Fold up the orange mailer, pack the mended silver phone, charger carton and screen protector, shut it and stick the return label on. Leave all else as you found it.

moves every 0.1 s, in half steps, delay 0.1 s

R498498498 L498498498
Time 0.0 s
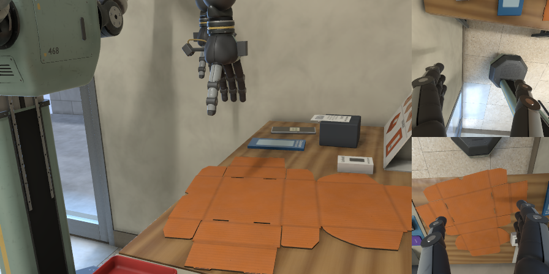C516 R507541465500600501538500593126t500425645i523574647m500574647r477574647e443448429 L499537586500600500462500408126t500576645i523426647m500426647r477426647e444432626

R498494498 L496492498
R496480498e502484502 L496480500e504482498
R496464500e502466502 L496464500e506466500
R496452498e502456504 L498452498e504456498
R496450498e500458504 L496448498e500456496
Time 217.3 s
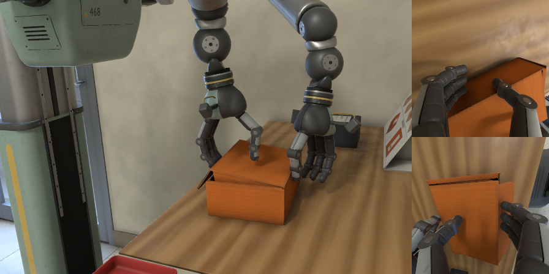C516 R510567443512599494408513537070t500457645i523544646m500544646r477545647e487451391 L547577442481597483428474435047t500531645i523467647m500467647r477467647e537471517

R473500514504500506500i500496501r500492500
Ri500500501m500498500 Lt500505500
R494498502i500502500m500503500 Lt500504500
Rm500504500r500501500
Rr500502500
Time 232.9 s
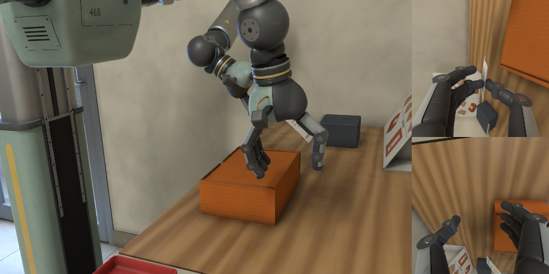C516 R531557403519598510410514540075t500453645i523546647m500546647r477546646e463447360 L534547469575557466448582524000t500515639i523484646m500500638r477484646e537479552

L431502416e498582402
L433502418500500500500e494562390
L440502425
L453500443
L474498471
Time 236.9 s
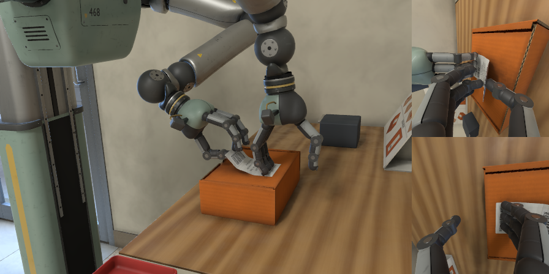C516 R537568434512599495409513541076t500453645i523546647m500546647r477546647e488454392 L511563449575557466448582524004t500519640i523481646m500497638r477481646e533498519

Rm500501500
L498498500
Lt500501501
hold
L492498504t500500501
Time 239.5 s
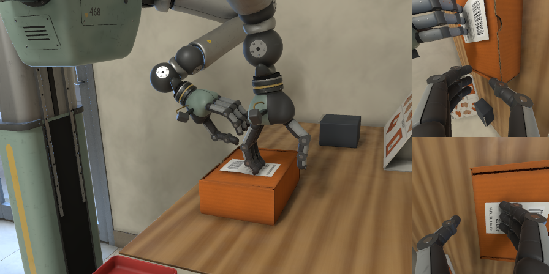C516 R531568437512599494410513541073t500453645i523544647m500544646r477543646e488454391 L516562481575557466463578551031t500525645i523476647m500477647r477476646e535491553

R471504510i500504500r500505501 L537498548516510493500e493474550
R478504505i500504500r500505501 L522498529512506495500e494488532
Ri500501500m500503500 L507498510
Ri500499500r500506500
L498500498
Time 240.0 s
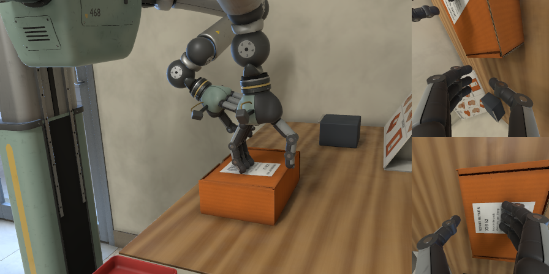C516 R527568439512599494410514541077t500453645i523547646m500547646r477544647e487454391 L523562490575557466470574560031t500525645i523476647m500477647r477476646e534488560

R492504498r500507500
R476504507m500501501
R457504515
R447504519m500501501
R449506521r500505500
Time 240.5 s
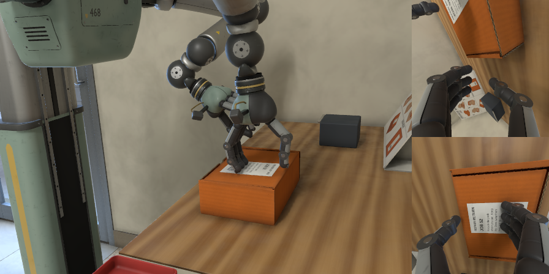C516 R522568441512599494410513541075t500453645i523546646m500546647r477547646e487454390 L523562490575557466470574560031t500525645i523476647m500477647r477476646e534488560

R474506532
R502504538r500503500
R527504520e512500527
R542504494r500500501
R551504477r500498501
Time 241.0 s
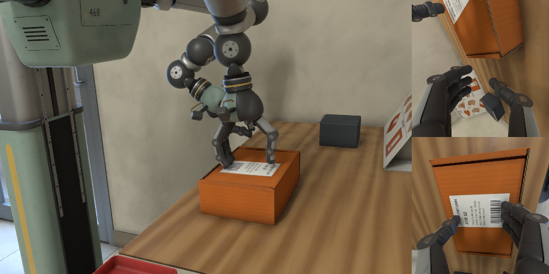C516 R521569447512599495409513540080t500453645i523546646m500550647r477551646e489454395 L523562490575557466470574560031t500525645i523476647m500477647r477476646e534488560

R552504471m500496500r500496501
R554504471m500495500r500493501
R556504471498500496500m500494500r500492500
R555504473r500490500
R549504473m500497500r500489500
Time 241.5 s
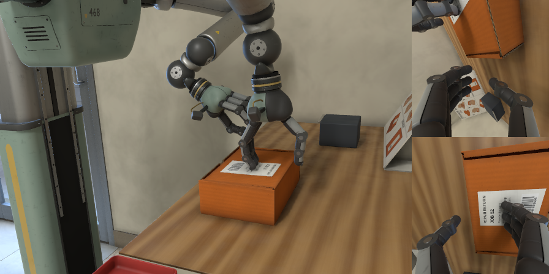C516 R535568441511599495409512540077t500453645i523546646m500547646r477552646e490455396 L523562489575557466470574560031t500525645i523476647m500477647r477476646e534488560

R531504480m500496501r500490501
R511504489m500494501r500495501
hold
Rm500493500
R500502494t500498499i500502500m500495500r500502500 Lt500501500i500499500m500498500r500499500
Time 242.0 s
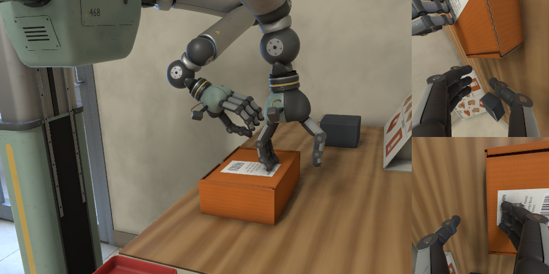C516 R540568439511599495409512540079t500452645i523546646m500549646r477543647e490456396 L523562490575557466470574560031t500525645i523476647m500477647r477476646e534488560

R501482490t500494500i500505500m500499501r500506500 Lt500505500i500495500m500495500r500495500
R499460484t500491499i500509500m500508500r500511500 Lt500508500i500492500m500492500r500492500
R485452475t500491500i500508500m500511500r500511500e483462477 Lt500511500i500489500m500489500r500490500
R468460462500500500500t500494500e476464463 Lt500510500i500490500m500490500r500491500
R453468447502500502500
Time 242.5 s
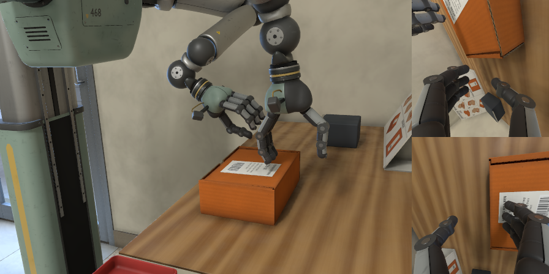C516 R539561435513599494410514540090t500445645i523554646m500553647r477554647e486449391 L523562489575557466470574560048t500533645i523468647m500468647r477468646e534488560

R440472431502500504500 Li500497500
R436474426 Lm500499500r500498500
R433472424500500504500
R434472426500500504500e438474436 L498498500
R434472426502500504500e432476438
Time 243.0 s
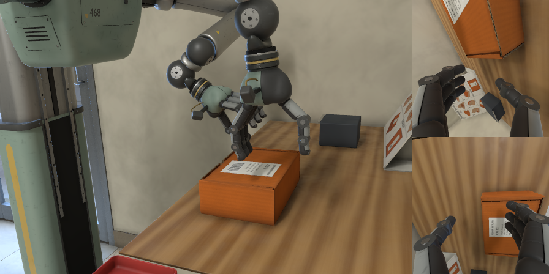C516 R524553416510599495409511540095t500443645i523555646m500556647r477556647e471441371 L523562489575557466470574560057t500538645i523463647m500463647r477463646e534488560

R440474435502500504500
R451480445
R470488466
R487494487
hold
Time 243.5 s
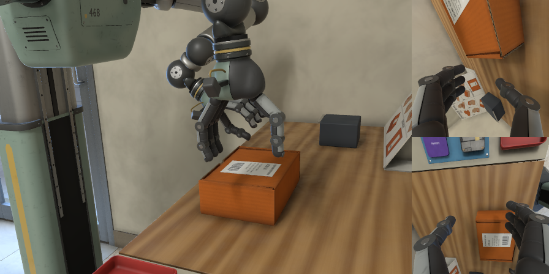C516 R511548401509600496409509540095t500443645i523555646m500556647r477556647e459439360 L523562489575557466470574560057t500538645i523463647m500463647r477463646e534488560

hold
hold
R498492500e506492504 L496490500e500490498
R498476500e504476504 L496476500e500476498
R498460502e502464502 L498460500e500462502
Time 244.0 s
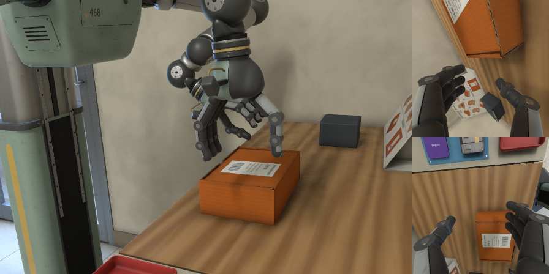C516 R512547401508600496409509540095t500443645i523555646m500556647r477556647e459436361 L523560489575557466470574560057t500538645i523463647m500463647r477463646e534486560

R498450502e500458502 L498450500e499456510
R498450500e500458502 L498450500e497456510
R498456500e502462500 L498458500e498460504
R498460500e504464502 L498460500e502458496
R498460500e504462502 L498460500e502456496
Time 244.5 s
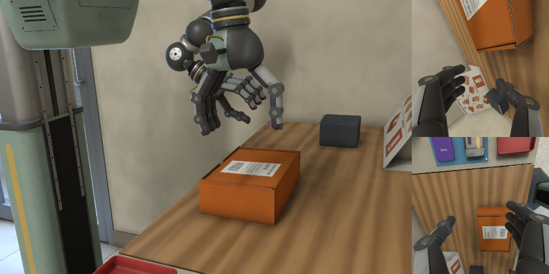C516 R512535402508600496409509540095t500443645i523555646m500556647r477556647e458424361 L523548489575557467470574560057t500538645i523463647m500463647r477463646e533474562

R498464500e504464502 L498462500e502460494
R498474500e508470502 L498474500e505464484
L498488500e503478486
R498498500
hold
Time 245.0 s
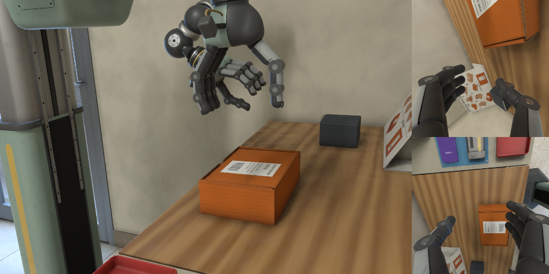C516 R512529401508600496409509540095t500443645i523555646m500556647r477556647e459418361 L523542489575557466470574560057t500538645i523463647m500463647r477463646e534468559

hold
hold
hold
hold
hold
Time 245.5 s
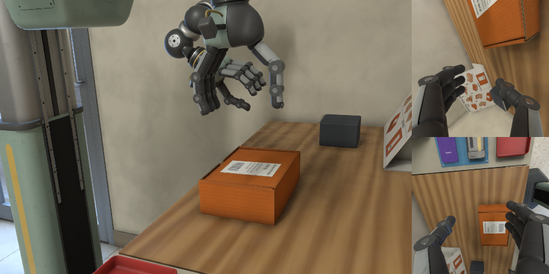C516 R512528402508600496409509540095t500443645i523555646m500556647r477556647e459418361 L523542489575557466470574560057t500538645i523463647m500463647r477463646e534468560

hold
hold
hold
hold
hold
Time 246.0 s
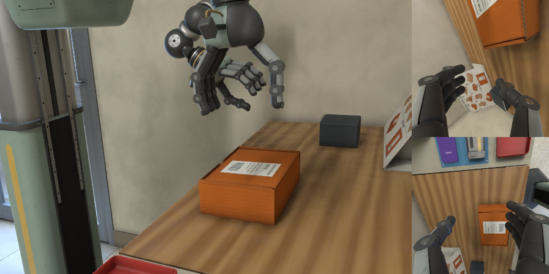C516 R512528401508600496409509540095t500443645i523555646m500556647r477556647e459418361 L523542489575557466470574560057t500538645i523463647m500463647r477463646e534468560

hold
hold
hold
hold
hold
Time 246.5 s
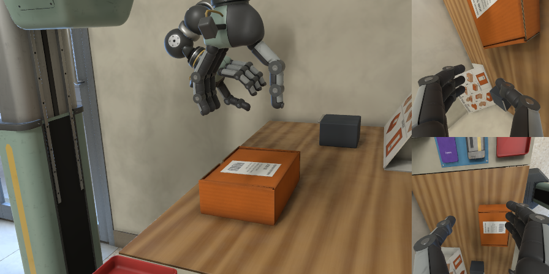C516 R512528402508600496409509540095t500443645i523555646m500556647r477556647e459418361 L523542489575557466470574560057t500538645i523463647m500463647r477463646e534468560

done
